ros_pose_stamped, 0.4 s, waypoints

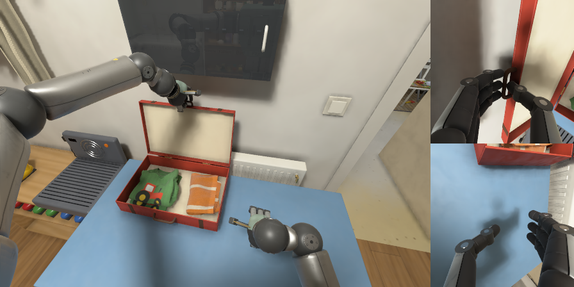R 464 -52 111, 47 6 -88, 88 -7 46, 49, tips 0 -13 145, 23 54 147, 0 54 147, -23 54 147. L 824 293 377, 76 0 -66, -66 0 -76, 6, tips 0 17 144, 23 -6 146, 0 -7 147, -23 -7 147. Base. Head 12 41. Camera 136 18 773, 74 16 -66, 21 -98 0
right_pose: {position: {x: 0.4640, y: -0.0520, z: 0.1114}, orientation: {x: 0.704, y: 0.667, z: 0.198, w: 0.142}}
right_gripper: {position: 0.0494}
right_thumb: {thumb_x: 0.0000, thumb_y: -0.0130, thumb_z: 0.1445}
right_index: {index_x: 0.0230, index_y: 0.0543, index_z: 0.1466}
right_middle: {middle_x: 0.0000, middle_y: 0.0541, middle_z: 0.1471}
right_ring: {ring_x: -0.0230, ring_y: 0.0537, ring_z: 0.1470}
left_pose: {position: {x: 0.8235, y: 0.2931, z: 0.3772}, orientation: {x: -0.645, y: 0.642, z: -0.293, w: 0.294}}
left_gripper: {position: 0.0062}
left_thumb: {thumb_x: 0.0000, thumb_y: 0.0170, thumb_z: 0.1437}
left_index: {index_x: 0.0230, index_y: -0.0062, index_z: 0.1465}
left_middle: {middle_x: 0.0000, middle_y: -0.0069, middle_z: 0.1466}
left_ring: {ring_x: -0.0230, ring_y: -0.0069, ring_z: 0.1469}
base: {forward: 0.0000, left: 0.0000, turn_left: 0.000}
head: {pan: 0.209, tilt: 0.717}

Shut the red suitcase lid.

right_pose: {position: {x: 0.4643, y: -0.0516, z: 0.1113}, orientation: {x: 0.704, y: 0.667, z: 0.199, w: 0.142}}
right_gripper: {position: 0.0498}
right_thumb: {thumb_x: 0.0000, thumb_y: -0.0132, thumb_z: 0.1446}
right_index: {index_x: 0.0230, index_y: 0.0539, index_z: 0.1467}
right_middle: {middle_x: 0.0000, middle_y: 0.0536, middle_z: 0.1471}
right_ring: {ring_x: -0.0230, ring_y: 0.0535, ring_z: 0.1471}
left_pose: {position: {x: 0.8239, y: 0.2937, z: 0.3737}, orientation: {x: -0.645, y: 0.642, z: -0.293, w: 0.294}}
left_gripper: {position: 0.0000}
left_thumb: {thumb_x: 0.0000, thumb_y: 0.0091, thumb_z: 0.1416}
left_index: {index_x: 0.0230, index_y: -0.0012, index_z: 0.1448}
left_middle: {middle_x: 0.0000, middle_y: -0.0024, middle_z: 0.1443}
left_ring: {ring_x: -0.0230, ring_y: -0.0014, ring_z: 0.1447}
